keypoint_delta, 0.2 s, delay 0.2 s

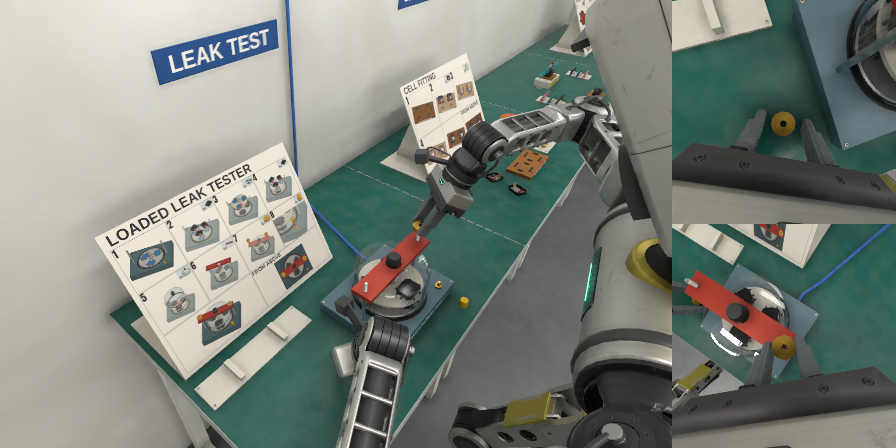R 188 550 664, -42 91 -4, -9 0 100, 30. L 45 690 425, -15 91 40, 94 0 35, 50. Base. Camera 708, 1 64 77, 100 -1 0

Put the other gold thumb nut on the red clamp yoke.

R500513501497501529503501469 L500501500453499483546499517 B500500500
